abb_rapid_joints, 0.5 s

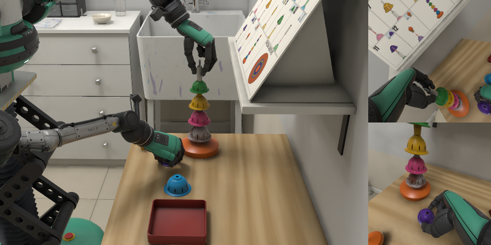R joints 43 45 -68 101 27 -40 75, 502 -73 15, 1 44 -90, 100 -1 0, 22, tips 15 20 125, 15 71 126, 7 45 62, -10 42 56, -22 41 51. L joints 107 27 -101 91 68 -61 57, 586 9 258, 1 0 -100, -96 26 -1, 10, tips 15 -34 125, 24 -60 126, 6 -58 126, -10 -40 66, -22 -39 59. Torso joints 258. Base. Camera 590 -1102 653, -4 89 -45, 100 4 -1
T_ROB_R: MoveAbsJ [42.9,45.3,-67.8,101.5,26.5,-40.2,75.1], vmax, fine, tool0;
T_ROB_R: g_MoveTo 22.4;
T_ROB_R: Set_thumb [15.0,20.4,124.5];
T_ROB_R: Set_index [14.5,70.8,125.7];
T_ROB_R: Set_middle [6.6,44.8,62.4];
T_ROB_R: Set_ring [-10.1,42.5,56.0];
T_ROB_R: Set_little [-21.8,41.4,51.2];
T_ROB_L: MoveAbsJ [106.6,27.0,-100.5,91.1,67.8,-60.8,57.3], vmax, fine, tool0;
T_ROB_L: g_MoveTo 10.1;
T_ROB_L: Set_thumb [15.0,-33.8,125.4];
T_ROB_L: Set_index [24.0,-59.7,126.3];
T_ROB_L: Set_middle [6.2,-58.1,125.7];
T_ROB_L: Set_ring [-9.7,-40.3,65.8];
T_ROB_L: Set_little [-21.5,-39.3,59.3];
Set_torso [257.7];
Set_base [0.0,0.0,0.0];

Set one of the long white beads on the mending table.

T_ROB_R: MoveAbsJ [42.8,45.2,-67.8,101.4,26.4,-40.2,75.1], vmax, fine, tool0;
T_ROB_R: g_MoveTo 37.0;
T_ROB_R: Set_thumb [15.3,9.9,124.4];
T_ROB_R: Set_index [15.6,82.5,125.6];
T_ROB_R: Set_middle [6.6,43.2,69.1];
T_ROB_R: Set_ring [-10.1,39.9,60.6];
T_ROB_R: Set_little [-21.8,40.3,54.7];
T_ROB_L: MoveAbsJ [106.6,26.9,-100.6,91.0,67.8,-60.7,57.3], vmax, fine, tool0;
T_ROB_L: g_MoveTo 0.0;
T_ROB_L: Set_thumb [16.0,-45.4,121.9];
T_ROB_L: Set_index [23.0,-53.3,124.1];
T_ROB_L: Set_middle [6.2,-53.9,123.8];
T_ROB_L: Set_ring [-9.7,-40.3,62.8];
T_ROB_L: Set_little [-21.0,-39.3,56.4];
Set_base [0.0,0.1,0.0];
